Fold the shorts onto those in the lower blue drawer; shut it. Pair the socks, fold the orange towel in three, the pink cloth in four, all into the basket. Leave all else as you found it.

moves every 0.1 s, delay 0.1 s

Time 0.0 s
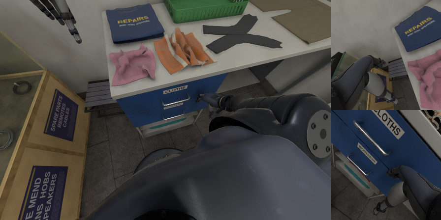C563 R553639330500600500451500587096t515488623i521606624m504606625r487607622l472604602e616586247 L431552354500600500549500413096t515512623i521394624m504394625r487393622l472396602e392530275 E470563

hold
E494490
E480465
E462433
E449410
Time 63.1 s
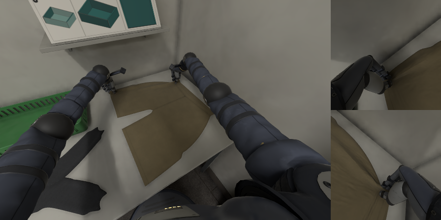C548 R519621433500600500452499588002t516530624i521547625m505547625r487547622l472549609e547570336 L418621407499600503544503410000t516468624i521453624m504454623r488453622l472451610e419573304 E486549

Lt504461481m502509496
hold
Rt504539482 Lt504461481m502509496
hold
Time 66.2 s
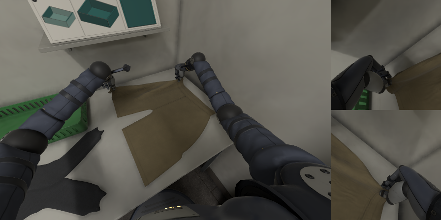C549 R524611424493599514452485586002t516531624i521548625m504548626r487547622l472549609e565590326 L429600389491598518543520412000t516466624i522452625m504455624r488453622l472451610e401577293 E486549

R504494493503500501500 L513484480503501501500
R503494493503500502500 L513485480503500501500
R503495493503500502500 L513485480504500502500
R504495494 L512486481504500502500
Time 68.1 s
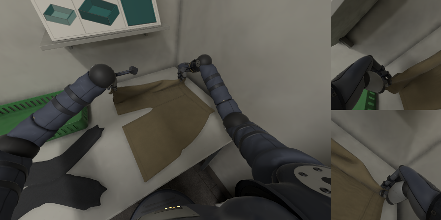C549 R526608419489597520453477585002t516532624i521548625m504548626r487547622l472549609e572596321 L439589373486595527542530414000t516466624i522452625m504455624r488453622l472451610e398577289 E486549

B443502482
B443502483
B446502485
B452501488
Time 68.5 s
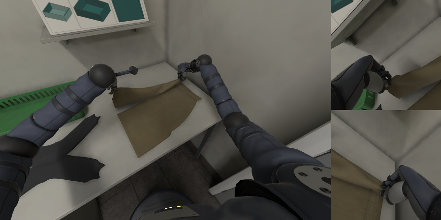C548 R526607420489597521453476585002t516532624i521548625m504548626r487547622l472549609e571596322 L439588373486595527542531414000t516466624i522452625m504455624r488453622l472451610e397578290 E486549

B462501491
B475501494
B489501497
hold
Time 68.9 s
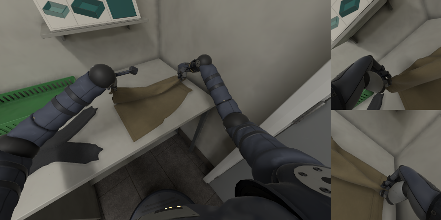C548 R526607420489597521453476585002t516532624i521548625m504548626r487547622l472549609e571596323 L439588374486595528542531414000t516466624i522452625m504455624r488453622l472451610e397578291 E486549

hold
hold
hold
hold
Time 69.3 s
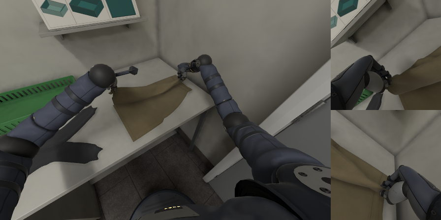C549 R526607420489597521453477585002t516532624i521548625m504548626r487547622l472549609e572596321 L439588373486595527542530414000t516466624i522452625m504455624r488453622l472451610e397578290 E486549

hold
hold
hold
hold
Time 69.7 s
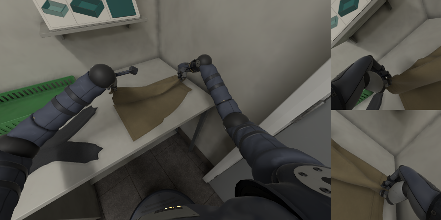C549 R526607420489597521453477585002t516532624i521548625m504548626r487547622l472549609e571596321 L439588373486595527542530414000t516466624i522452625m504455624r488453622l472451610e397578290 E486549

B500500500
hold
hold
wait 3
R501500499501500501500 L503500494501500501500
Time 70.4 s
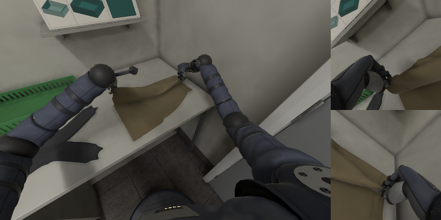C549 R526607420489597521453477585002t516532624i521548625m504548626r487547622l472549609e571596322 L439588373486595527542530414000t516466624i522452625m504455624r488453622l472451610e397578290 E486549

R502500498503499502500 L507501488503500501500
R503501498505499503500 L512502481504499502500
R503502497506499503500 L514504477505499503500
R504503496507499504500 L516506475506499503500
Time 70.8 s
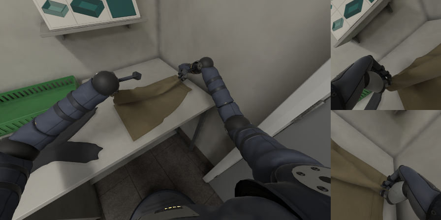C549 R527608419485595527453469583002t516532624i521548625m504548626r487547622l472549609e574599319 L444589366483593533541537417000t516466624i522452625m504455624r488453622l472451610e397581288 E486549

R505504496507499504500 L517509473506499503500
R505505496507498504500 L518511473506499503500e503510497
R504505496507498505500 L517513473506499503500e504509498
R505505495507498505500 L516514474506499503500i496522488
